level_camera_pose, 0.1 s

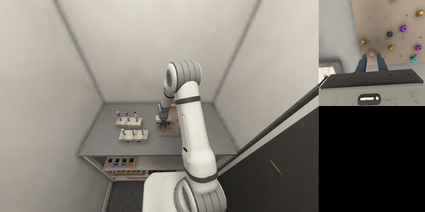R 30 715 507, 0 100 0, 100 0 3, 28. Base. Camera 1617, 0 69 72, 100 0 0
R507679377500600500600500503028 B500500500

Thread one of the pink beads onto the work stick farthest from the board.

R507683377
